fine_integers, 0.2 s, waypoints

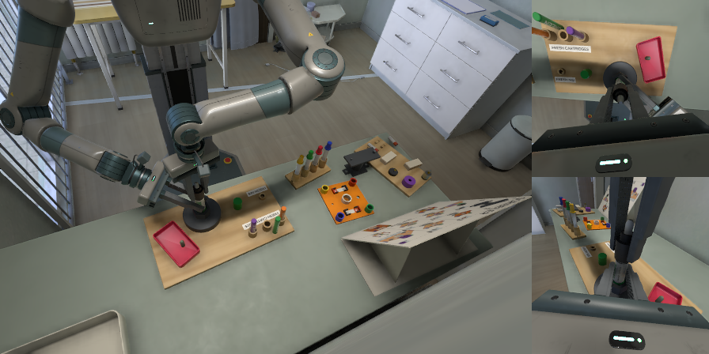R 522 -67 93, 50 77 -40, 84 -54 0, 25. L 520 -71 152, 0 0 -100, 26 -96 0, 32. Base. Camera 992 -122 847, -53 29 -80, 39 92 8
52158,-6734,9275,-19933,-10819,-12971,2523,51996,-7077,15247,31088,4192,-48,3184,0,0,0

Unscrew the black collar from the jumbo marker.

52172,-6686,9272,-20069,-10728,-13021,0,51923,-7068,15353,28128,13905,-29,114,-27,-1,2
